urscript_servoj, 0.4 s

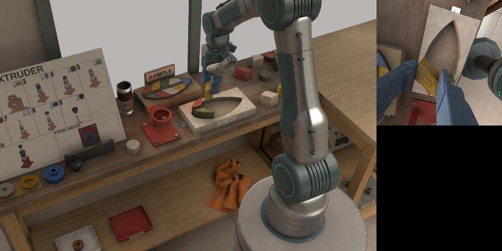R joints 26 21 110 -1 49 -92, 469 -219 109, -1 0 -100, -91 41 1, 39. Torso joints 87. Base. Camera -193 740 1049, 45 -56 -69, -77 -64 2
servoj([0.4598, 0.3705, 1.9262, -0.0104, 0.8507, -1.6035])
rq_move(145)
set_torso([0.087])
set_base([0.000, 0.000, 0.0000])

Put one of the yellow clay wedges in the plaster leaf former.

servoj([0.4565, 0.4184, 1.9639, -0.0020, 0.7599, -1.6229])
rq_move(180)
set_base([0.000, 0.000, 0.0003])
